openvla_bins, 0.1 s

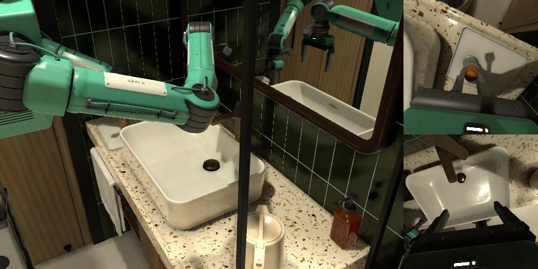R -1 -137 1303, 3 85 52, 41 47 -78, 110. L -344 -62 1707, 3 85 53, -65 -39 66, 28. Base. Camera 1746, -3 -85 -52

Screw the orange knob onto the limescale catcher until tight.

128 128 128 128 128 128 255 128 128 128 129 145 139 45 128 128 128
